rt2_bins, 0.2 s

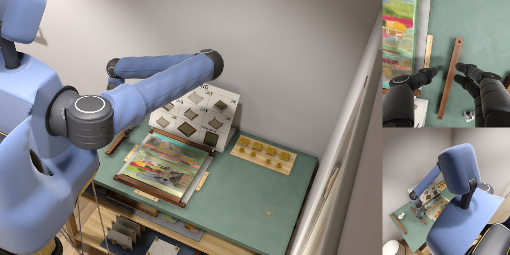R 557 10 103, -1 -1 -100, -14 99 0, 38, tips 0 -31 176, 15 30 178, -15 29 178. Base. Camera -646 -862 1571, 66 28 -70, 43 -90 5

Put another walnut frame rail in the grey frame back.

0 137 139 126 129 127 111 191 128 128 128 128 128 128 128 128 128 128 128 128
